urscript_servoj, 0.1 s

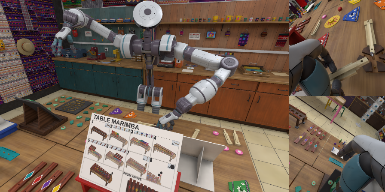R joints 9 117 14 118 98 -57 38, 558 -413 1378, 0 0 -100, 100 0 0, 119, tips 21 -14 152, 30 130 154, 6 130 155. L joints 64 76 -90 114 85 -29 -27, 482 314 847, -1 1 -100, -53 85 1, 11, tips 25 -36 133, 26 -79 135, 8 -55 79. Torso joints 559. Base. Camera 1330 492 1536, -84 -34 -43, -37 93 1
servoj([0.1577, 2.0357, 0.2367, 2.0638, 1.7096, -1.0010, 0.6582]) # right
rq_move(0) # right
set_thumb([0.021, -0.014, 0.152]) # right
set_index([0.030, 0.130, 0.154]) # right
set_middle([0.006, 0.130, 0.155]) # right
servoj([1.1135, 1.3180, -1.5689, 1.9815, 1.4769, -0.5043, -0.4726]) # left
rq_move(232) # left
set_thumb([0.025, -0.036, 0.133]) # left
set_index([0.026, -0.079, 0.135]) # left
set_middle([0.008, -0.055, 0.079]) # left
set_torso([0.559])
set_base([0.000, 0.000, 0.0000])

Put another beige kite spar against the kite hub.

servoj([0.1609, 2.0342, 0.2358, 2.0659, 1.7094, -1.0018, 0.6595]) # right
servoj([1.0851, 1.2850, -1.5761, 1.9587, 1.4051, -0.4626, -0.4126]) # left
rq_move(255) # left
set_thumb([0.025, -0.044, 0.131]) # left
set_index([0.027, -0.072, 0.132]) # left
set_base([0.000, 0.000, 0.0001])
